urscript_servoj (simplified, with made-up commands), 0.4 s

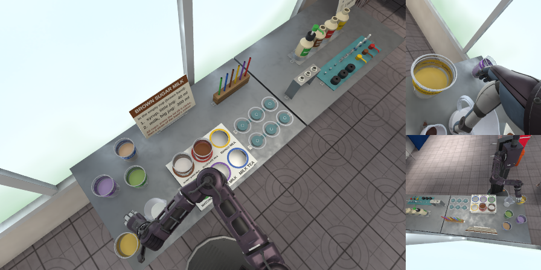R joints 85 29 -106 109 41 -70 88, 507 -21 183, 0 -1 -100, 99 11 -1, 81, tips 13 -18 99, 18 97 99, 3 98 101, -11 98 98, -23 93 82. Torso joints 740. Base. Camera 308 -147 1186, 20 -32 -93, -82 -58 2
servoj([1.4771, 0.4990, -1.8425, 1.9049, 0.7141, -1.2211, 1.5425])
rq_move(0)
set_thumb([0.013, -0.018, 0.099])
set_index([0.018, 0.097, 0.099])
set_middle([0.003, 0.098, 0.101])
set_ring([-0.011, 0.098, 0.098])
set_little([-0.023, 0.093, 0.082])
set_torso([0.740])
set_base([0.000, 0.000, 0.0000])

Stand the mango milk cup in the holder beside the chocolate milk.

servoj([1.4612, 0.2530, -1.8227, 1.7309, 0.7527, -1.1771, 1.4662])
set_thumb([0.012, -0.018, 0.099])
set_index([0.018, 0.097, 0.100])
set_middle([0.003, 0.098, 0.100])
set_ring([-0.011, 0.098, 0.097])
set_little([-0.024, 0.096, 0.080])
